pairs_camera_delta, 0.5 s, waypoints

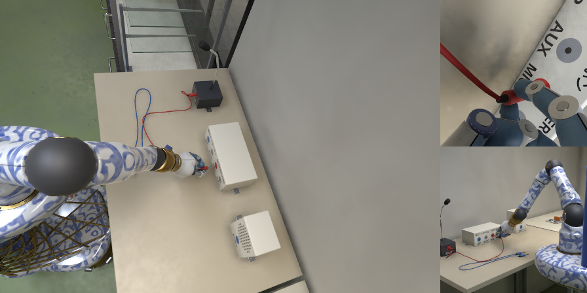R -71 83 923, 51 20 84, 83 -39 -41, 19, tips 0 28 102, 13 2 151, -12 2 152. Base. Camera 903, 25 -43 -87

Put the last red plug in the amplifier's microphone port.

position x=+2 y=+0 z=+1 rotation rx=+0.0 ry=+0.1 rz=+0.0 grip=-15 thumb thumb_x=+0 thumb_y=+0 thumb_z=+0 index index_x=-9 index_y=-1 index_z=-3 middle middle_x=+9 middle_y=-2 middle_z=-3 | base forward=+0 left=+0 turn_left=+0.0
